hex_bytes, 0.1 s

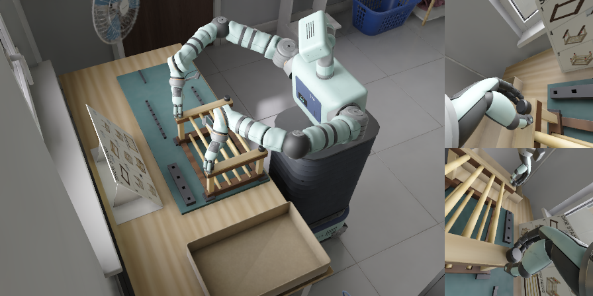R -158 1285 1277, -1 100 2, -11 2 -99, 33, tips 13 16 105, 18 62 106, 3 62 105. L -25 1286 996, 0 100 1, 36 -1 93, 32, tips 13 -17 104, 18 -62 105, 3 -62 105. Base. Camera 1489, 1 76 64, 100 -1 0

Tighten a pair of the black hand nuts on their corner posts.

7FB8027FB7F08017369538008008008008008008008008008048057FA801806740990800800800800800800800800800800800800
